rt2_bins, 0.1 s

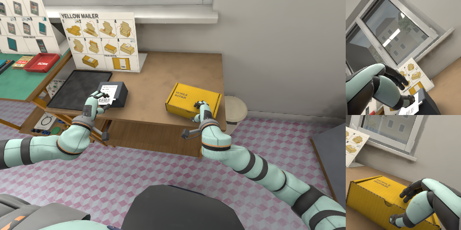R 493 30 781, 40 45 -80, 92 -14 38, 39, tips 12 13 105, 18 66 106, 3 63 105. L 441 381 834, 75 4 -66, -65 -18 -74, 22, tips 13 -22 104, 18 -57 105, 4 -56 105. Base. Head 14 45. Camera 200 22 1242, 49 17 -86, 24 -97 -6

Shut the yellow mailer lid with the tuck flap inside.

0 128 128 128 128 128 128 129 128 128 128 128 128 128 128 128 128 118 140 128 138 122 131 185 128 128 128 128 128 128 128 128 128 128 128 128 128 128
